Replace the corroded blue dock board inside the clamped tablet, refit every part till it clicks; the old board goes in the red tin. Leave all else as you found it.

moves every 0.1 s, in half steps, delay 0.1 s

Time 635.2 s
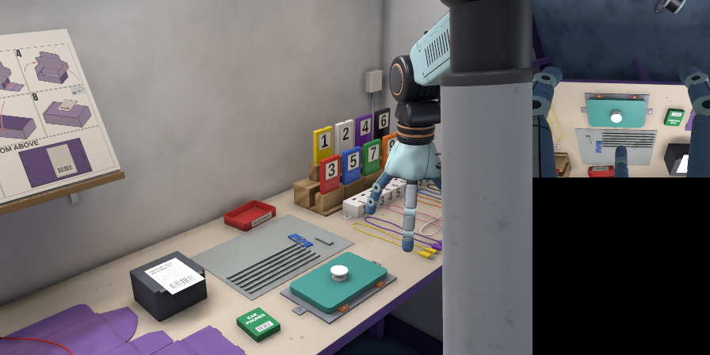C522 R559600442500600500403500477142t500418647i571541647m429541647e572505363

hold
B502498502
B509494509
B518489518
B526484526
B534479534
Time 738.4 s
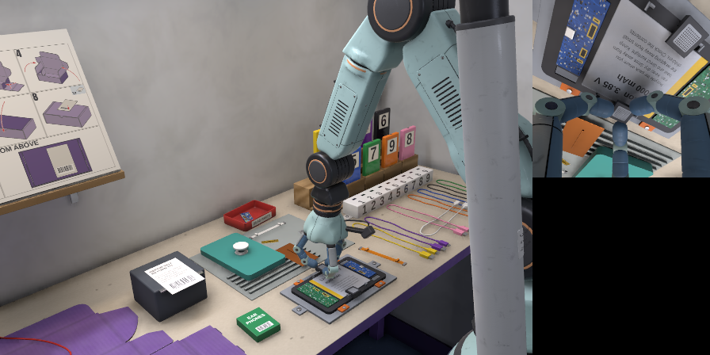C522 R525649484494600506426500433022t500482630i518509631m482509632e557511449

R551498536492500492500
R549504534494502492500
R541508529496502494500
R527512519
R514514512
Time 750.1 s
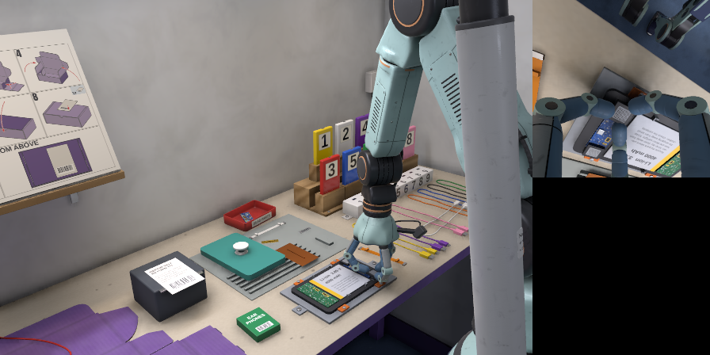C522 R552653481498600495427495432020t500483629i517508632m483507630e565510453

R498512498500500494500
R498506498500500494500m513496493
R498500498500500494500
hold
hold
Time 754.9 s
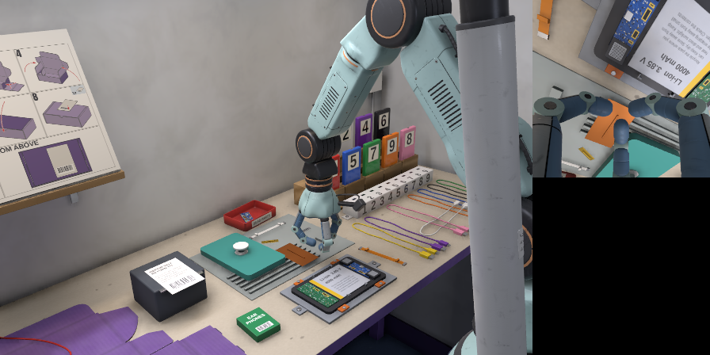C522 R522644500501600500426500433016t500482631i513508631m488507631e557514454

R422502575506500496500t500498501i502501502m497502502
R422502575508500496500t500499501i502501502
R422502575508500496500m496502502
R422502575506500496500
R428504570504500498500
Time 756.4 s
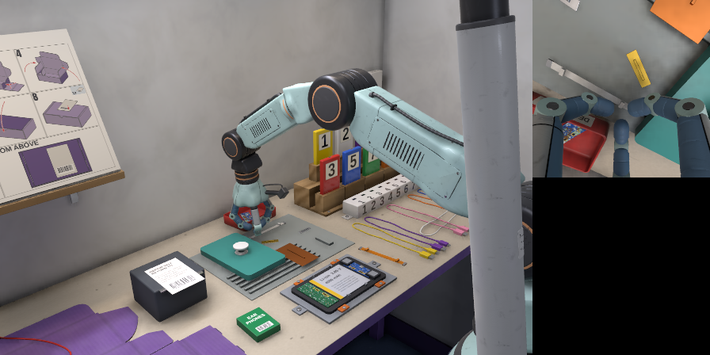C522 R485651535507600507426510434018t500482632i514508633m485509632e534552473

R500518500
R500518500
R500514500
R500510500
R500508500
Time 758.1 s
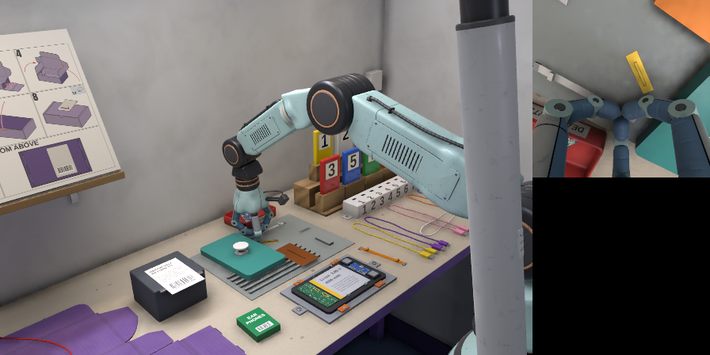C522 R485655535507600507426510434006t500489631i509505632m490505632e533554474

R500496500
R500488500m503498498
R500478500
R500464500
R500448500i497499498
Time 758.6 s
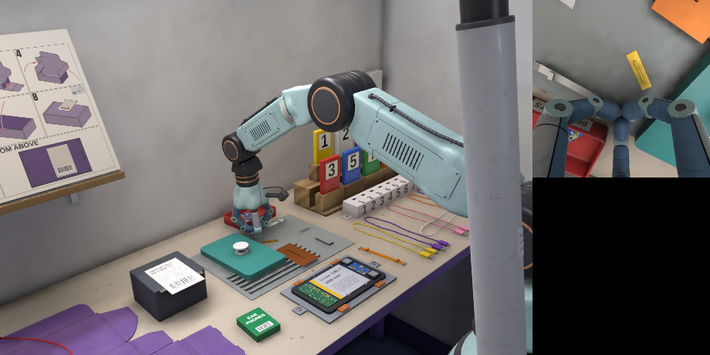C522 R485652535507600507426510434005t500489631i509505632m490505632e534553473

R500434498
R502422494
R515436471
R534464441
R547488418
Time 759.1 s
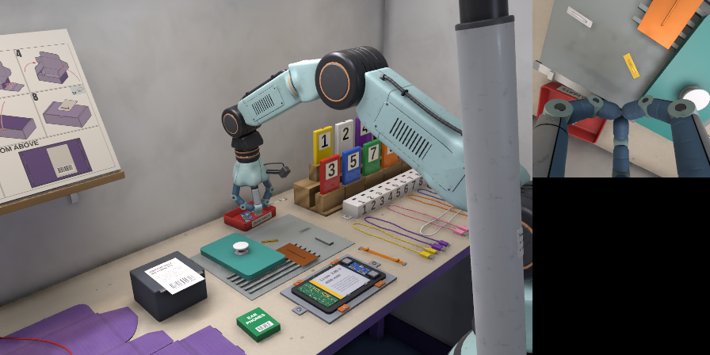C522 R488635531507600507426510434005t500489631i509505632m490505632e537542469

R551496410500500500500
R551500410
R551500410
R551500410
R549500412
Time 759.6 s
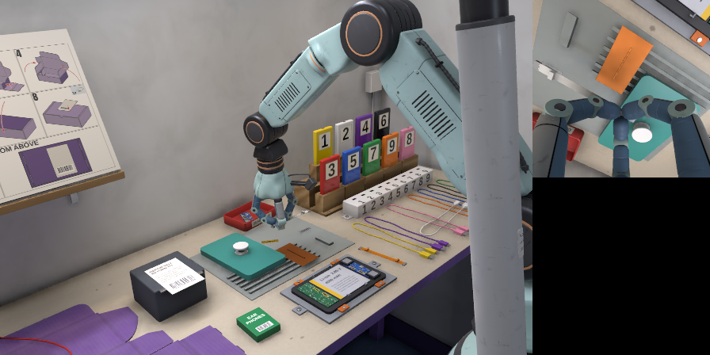C522 R502634507506599508426510434005t500489631i509505632m490505632e546521455

R551500412
R551502412
R549506414
R549514416498500498500
R543526424
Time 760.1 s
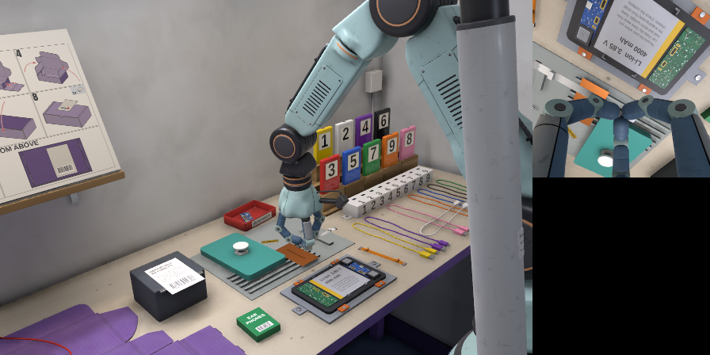C522 R516635484507599508426510434005t500489631i509505632m490505632e555509443

R534538439
R523544459
R513546478
R506540490
R502530496
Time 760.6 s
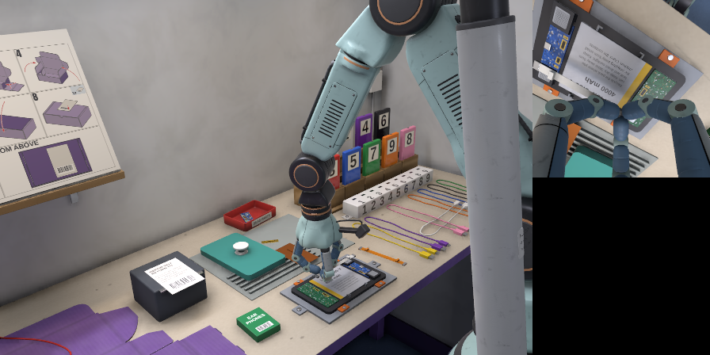C522 R523646471507599507426510434005t500489631i509505632m490505632e555508441

R500518498
R500506500
hold
hold
hold
R500508500498500498500m504499498
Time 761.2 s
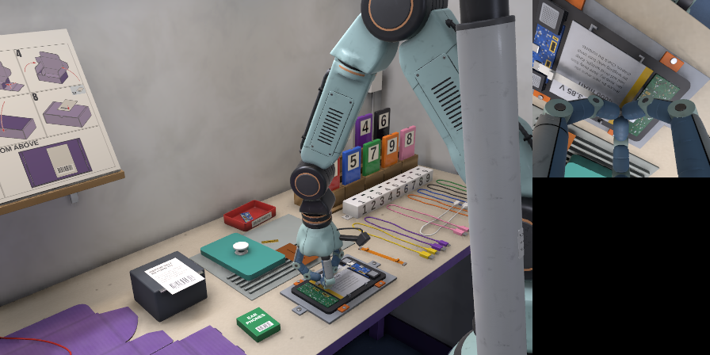C522 R523649471507599507426510434005t500489631i509505632m490505632e552510443

R500516500496500496500
R498516500
R498510500
R500504500t500501500
hold
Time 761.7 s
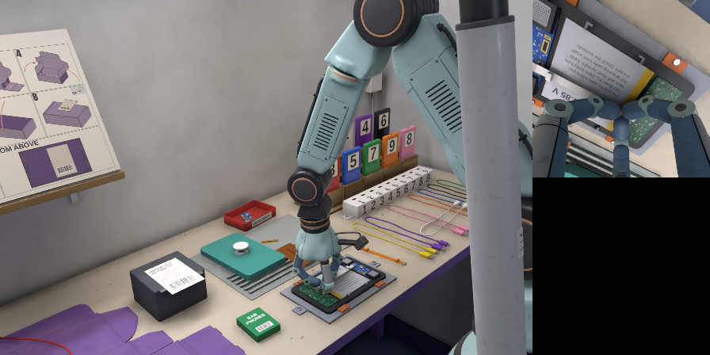C522 R523652471509599505426510433005t500489631i509505632m491505632e550513445

hold
Ri498499499m502499499
Ri499500500m501500500
Rt500499500i501501500m499501500
Rt500496500i503502500m497502500
Rt500495500i504502500m496502500
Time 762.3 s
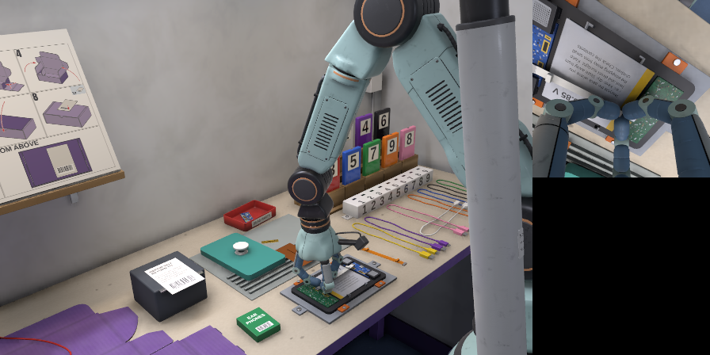C522 R523652471509599505426510433006t500489631i509506632m491506632e550513445

Ri504502500m496502500
Ri503502500
Rt500498501
Ri502501501m499500501
R500496500
R502492500
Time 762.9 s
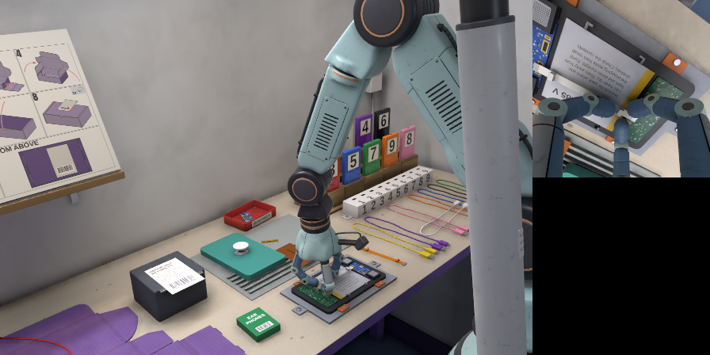C522 R523652471509599505426510433016t500484632i514508632m486508632e550513445

R504490504496500506500m499500500
R508490508490500514500
R516494513483500523500
R523500517477500529500
R519504517479500527500
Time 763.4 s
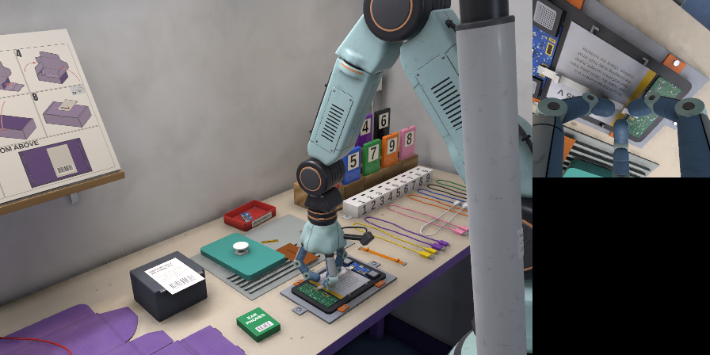C522 R525650472500600498426498433018t500483632i515509633m485508633e555511446

R508506510489500516500
R500508502
R498512500
R498514500
R498518498
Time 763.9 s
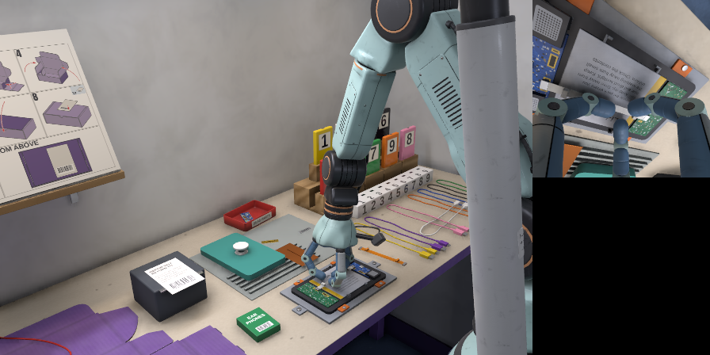C522 R527652475487598488427482434017t500484631i515509633m485508633e558512452

R498516498500500500500t500497503
R496506496t500497504
R496498496498500500500t500496505
R498488498500500498500t500496505
R498484498506500494500
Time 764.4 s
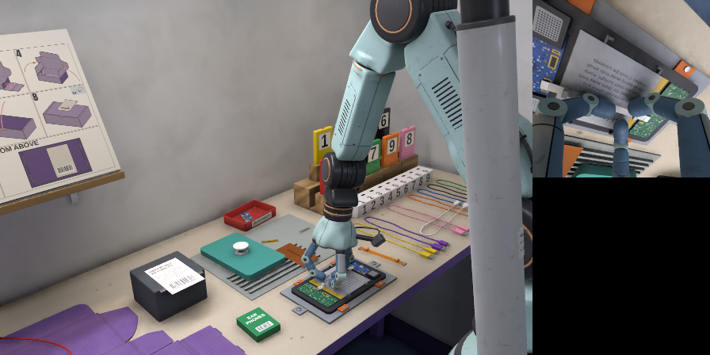C522 R527652475488599490426484434017t500484631i515509633m485508633e558512451

R498486498510500488500t500499501
R498490498512500488500t500501499
R498494500508500492500t500502498
hold
hold
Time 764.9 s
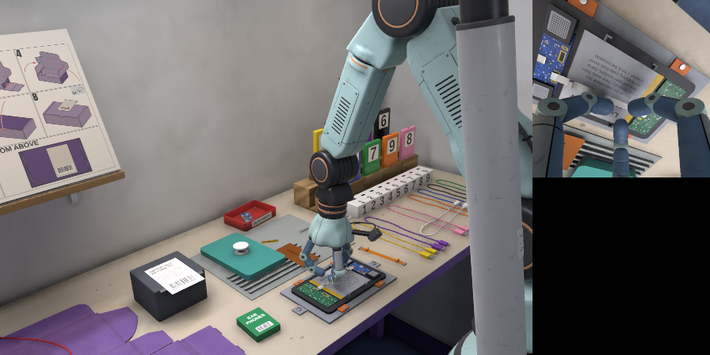C522 R527649475496600497425495434019t500482634i515509633m485508633e557510447

hold
R506494510500502500500t500498500i502501500m498501500
R515486522500508500500
R527486537498522498500
R538490549496540496500
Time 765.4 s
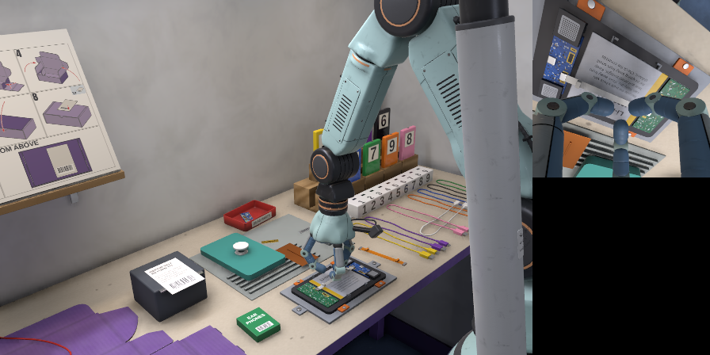C522 R528647477496600497424495436021t500482633i516509633m484509633e559509447

R540494555498556492500
R540496557498570490500
R540498555498574490500
R538500551500574490500
R536502549500576488500
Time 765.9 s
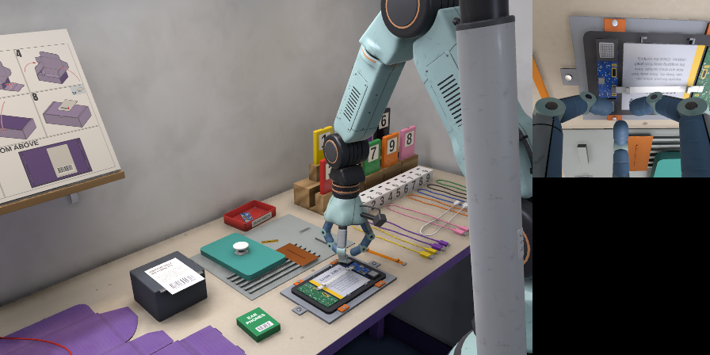C522 R539645491500600495401499484022t500481633i516510633m483509633e562511452

R536502549502576488500
R538506553502572490500
R540508555502568490500
R538514551502554492500
R531520543502536494500
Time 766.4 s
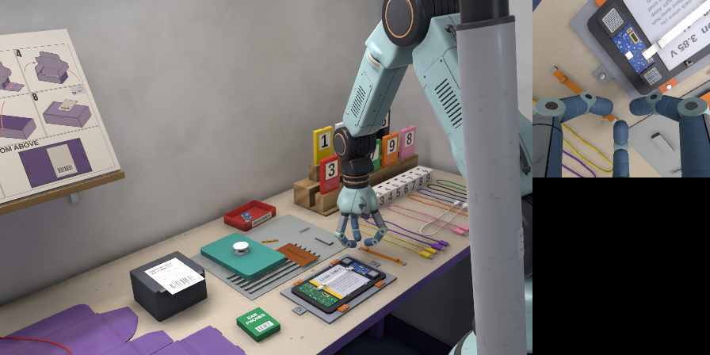C522 R549647505506600493414509551022t500481633i517510633m483509633e564515461

R521524529502520496500
R510522514502508498500
R504512504
hold
R500500500
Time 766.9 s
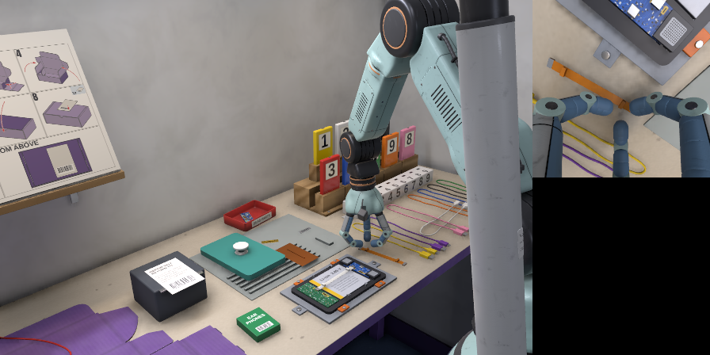C522 R554652512507599493426510566022t500481633i517510633m483509633e565520467

hold
R498502500
R498510500
R498516500
R500518500
R500516500
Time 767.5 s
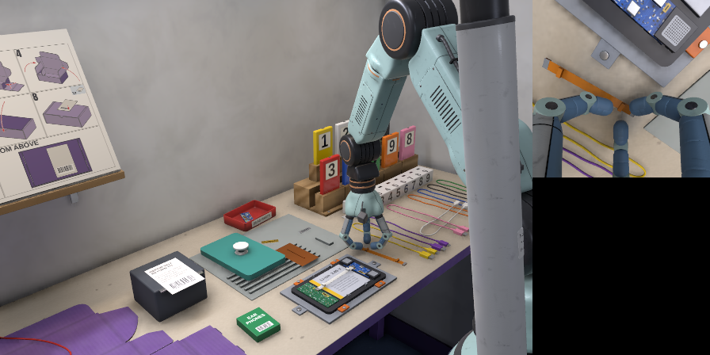C522 R554654512507599493425510566022t500481633i517510633m483509633e564521468

R500512500
R500508500
hold
hold
hold
Rm500501500
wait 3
Rt500505500i496498500m504498500
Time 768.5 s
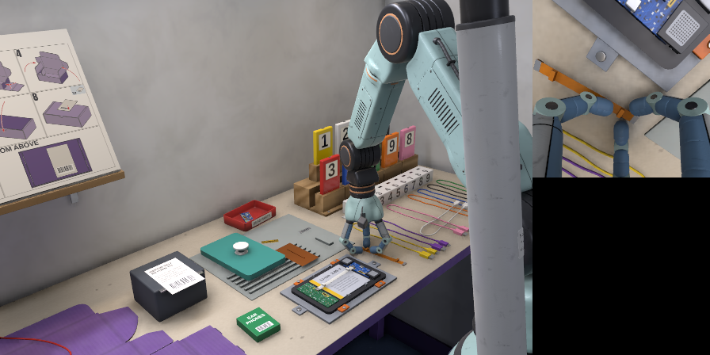C522 R554656512507599493425510566022t500481632i516509633m483510632e564523470

hold
Ri496498500m504497500
Rt500504500i496497500m504497500
Rt500499500i499499499m501499499
Rt500500499i497498497m503498497
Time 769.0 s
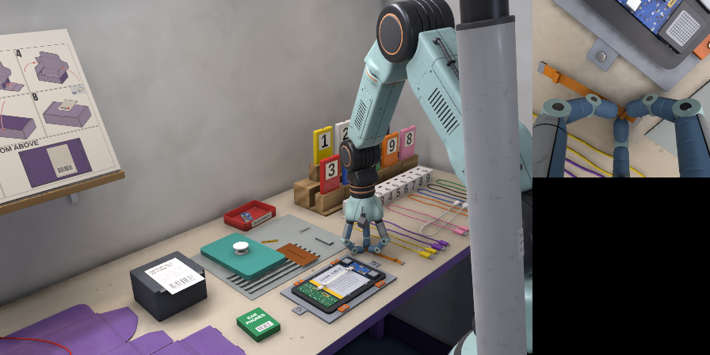C522 R554656512507599493425510566011t500487632i512507633m487507633e564523470

R500500500
R500498500t500502499i496498498m504498498
R500492500
R500480500m503499499
R500466502i497500499
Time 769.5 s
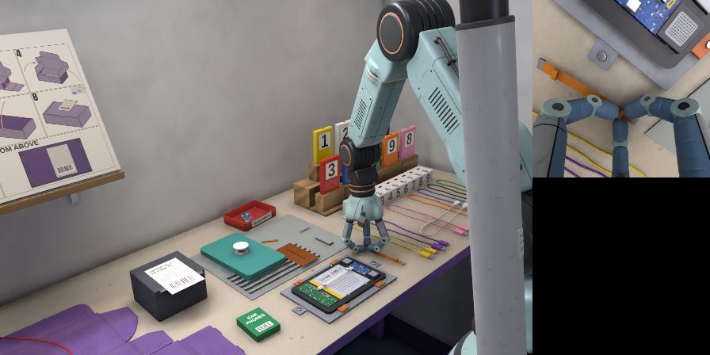C522 R554655512507599493425510566009t500488631i511505631m488505631e564522469

R500450500i497500499
R496438494
R485440476500494500500
R470452455500482502500
R458472433500456502500
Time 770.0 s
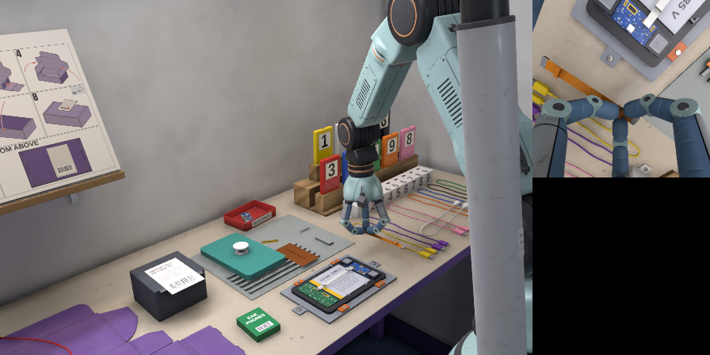C522 R552641509507600493423510563008t500488631i511505632m488505631e566514461

R451490424500436502500
R456500427500426502500
R460500431500422502500
R462500435500422502500
R462502437500422502500
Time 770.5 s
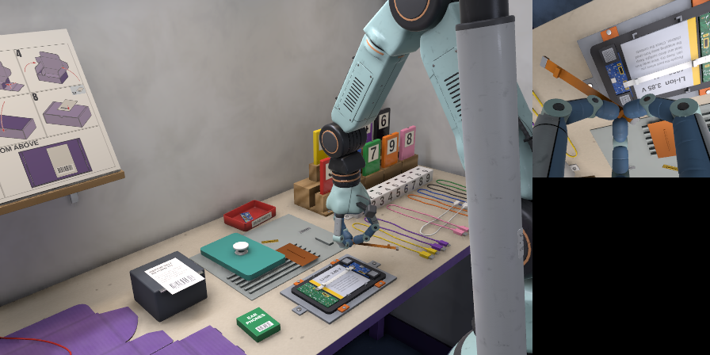C522 R540639490508600500400508505008t500488631i511505632m488505631e564507447

R460504437502422500500
R460506435502426498500
R458514433500436498500
R460524437500448498500
R475534457500470498500
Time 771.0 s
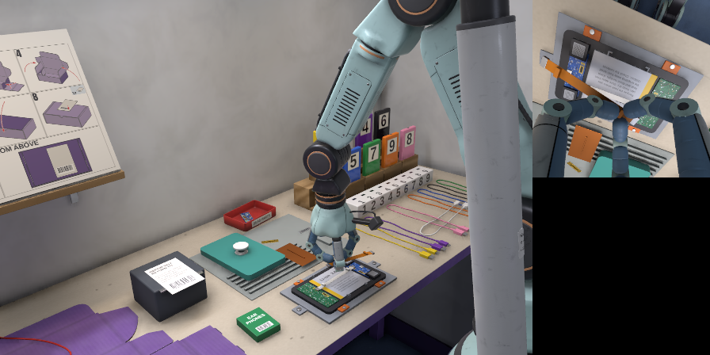C522 R530641472508600506419510442008t500488631i511505632m488505631e561505439

R485540474498486500500
R494534488498496500500
R498522498
R500512500
hold
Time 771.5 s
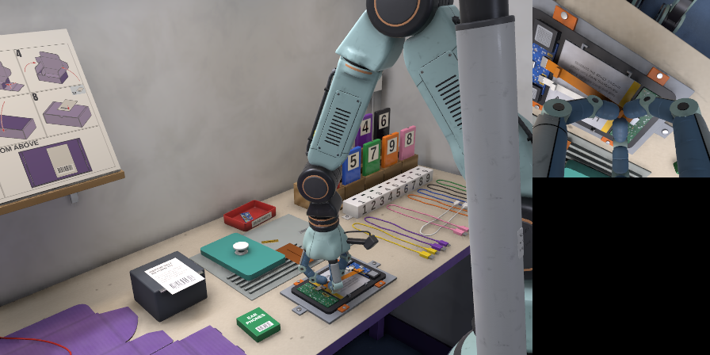C522 R527649467508599507426510434008t500488631i511505632m488505631e554509441

hold
R502500500502500500500
R502508500510496496500
R502514500518494491500
R498514500514496494500
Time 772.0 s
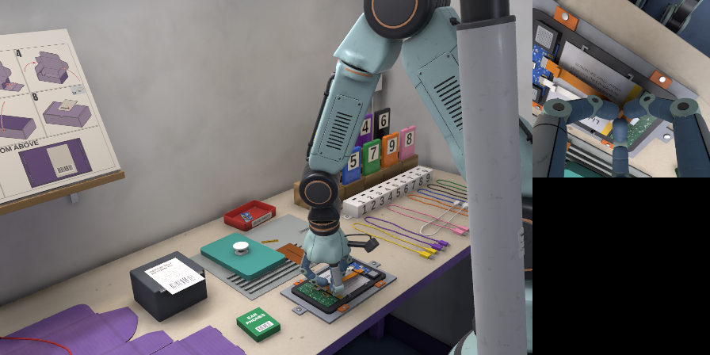C522 R527651467510599512427515433008t500488631i511505632m488505631e553509441

R498510500
hold
hold
hold
R500498500494502504500
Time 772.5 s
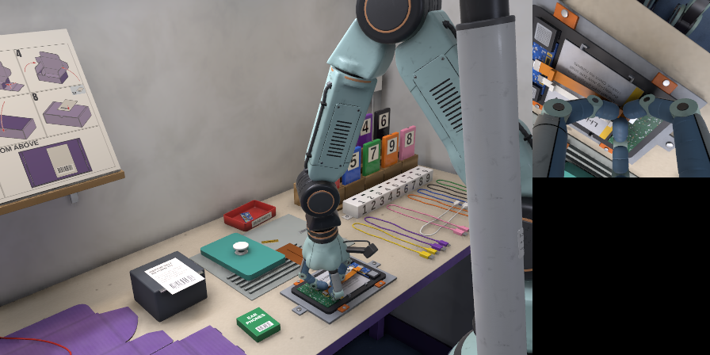C522 R527652467511598516428519433008t500488631i510505631m489505631e550511441

R500496500488504508500
R500498502490504506500t500500501
R500502502
R500504500
hold
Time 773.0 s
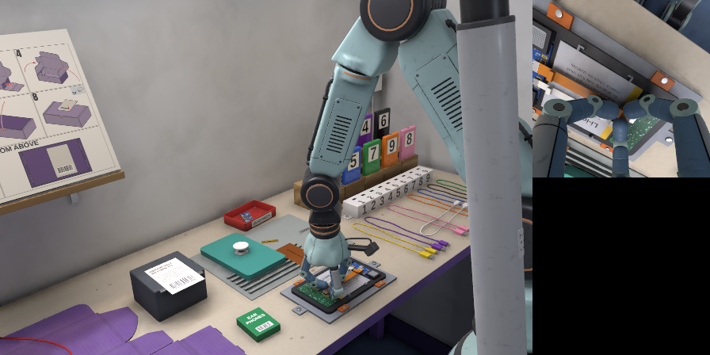C522 R527652467508599510426512434008t500488631i510505632m489505631e551510442

hold
Rm502500499
hold
Rt500498501i500501500m501501500
Rt500495501i503502501m498502501
Rt500493501i505504501m495504501
Rt500494501i506504501
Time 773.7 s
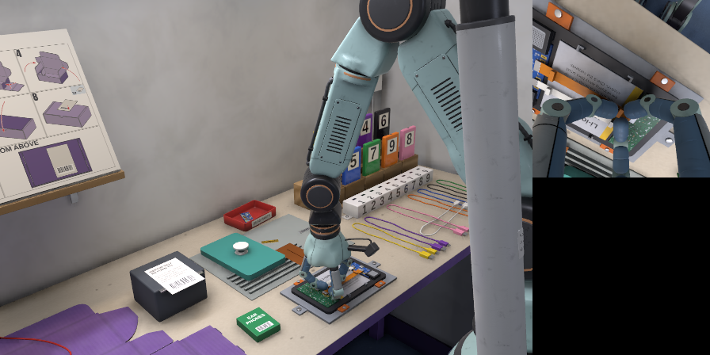C522 R527652467508599510426513434011t500486632i511506632m488506632e551511442

Ri504502501
Ri502501500m497502501
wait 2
R500496500m497502502
R500492500
R504490504494500506500m499501501
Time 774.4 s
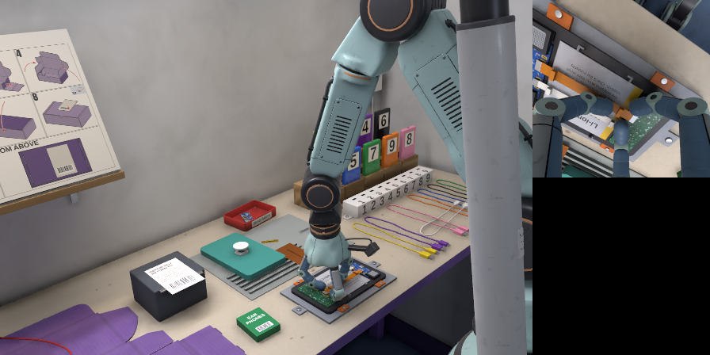C522 R527652467508599510426512434021t500481633i516509632m484509632e552510442

R508490508488500512500m501499500
R514494512481500517500
R516500513477500521500
R517502515477500525500
R512504514483500521500
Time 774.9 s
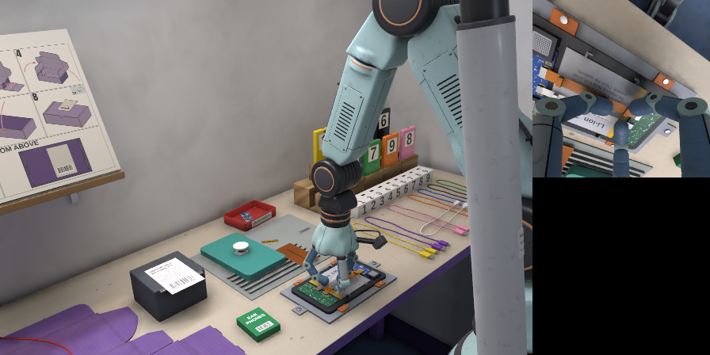C522 R529650469496600497426495433022t500481633i516509632m484509633e557509445

R504506506490500510500
R498510500
R498512500
R500516500t500500501
R498518498
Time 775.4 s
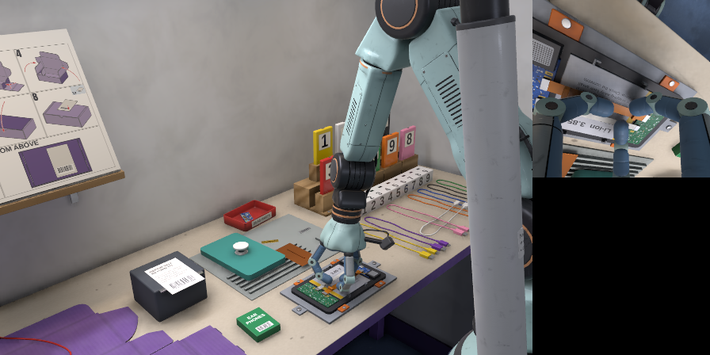C522 R531652471487598488426482435021t500482631i516509632m484509633e559510450

R496514498t500498503
R496506496t500497504
R496496496498500500500t500496505
R496488496502500498500t500496505
R496484498506498494500
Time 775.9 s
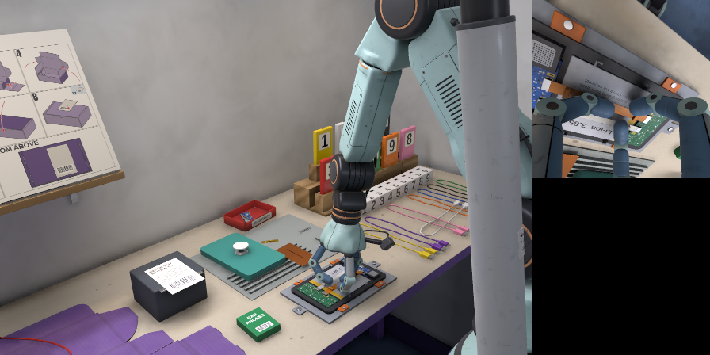C522 R531652471488599489426484435021t500482632i516509632m484509633e559510449

R498486498510500488500t500500501
R498490500512500488500t500501498
hold
Rt500501498
hold
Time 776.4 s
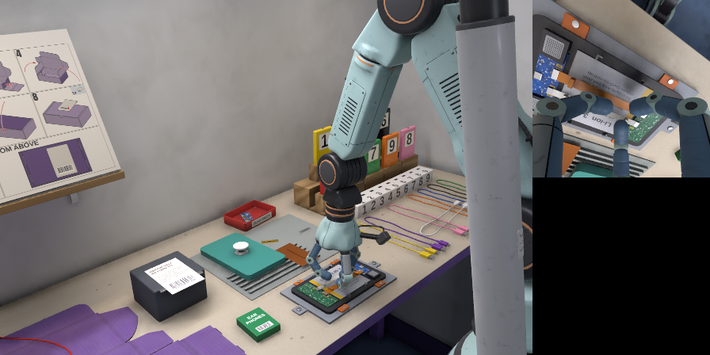C522 R530649471496600497426495433022t500481633i516509632m484509633e559508445

hold
R500484500500502500500
R498466504500504500500
R496448514500512498500
R495436528500522498500
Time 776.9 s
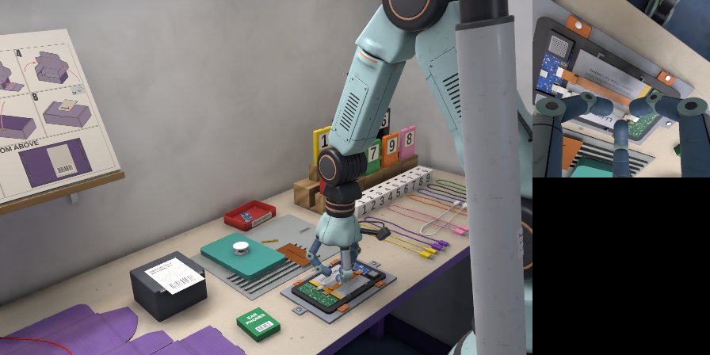C522 R530645471495600497425495435021t500481633i516509632m484509633e561506443

R490436554500538498500
R487446580498554496500
R483466597498568496500
R481486601500574496500
R481496603500580496500
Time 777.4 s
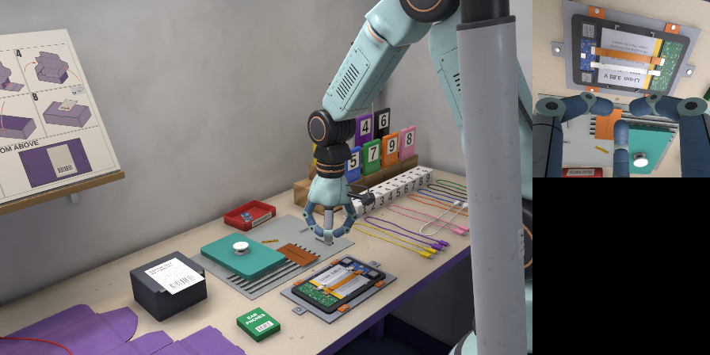C522 R527630487497600497405496470021t500481633i516509632m484509633e565505442

R481500599502580496500
R481500599502578498500
R481500603502578498500
R482502607502574498500
R482504607502566498500
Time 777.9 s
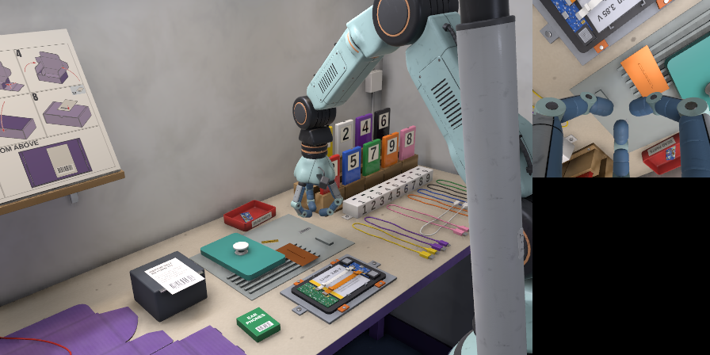C522 R522630515499600498410500543021t500481633i516509632m484509633e559515457

R482506607502550498500
R481514601504534500500
R488546564504516500500
R495574526
R498578506502500502500
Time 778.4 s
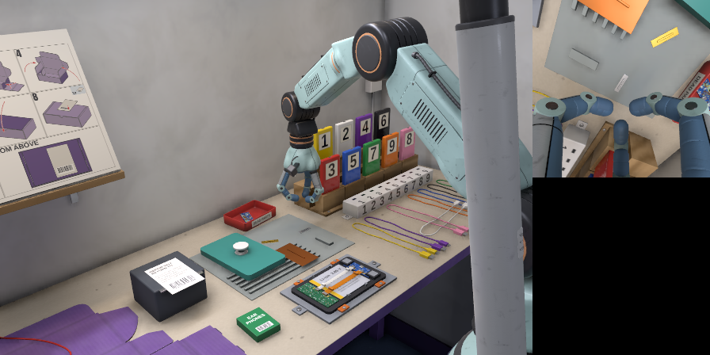C522 R517635541500600499435501576021t500481633i516509632m484509633e554532473

R500564500
R502550498
R500534498
R500518500
hold
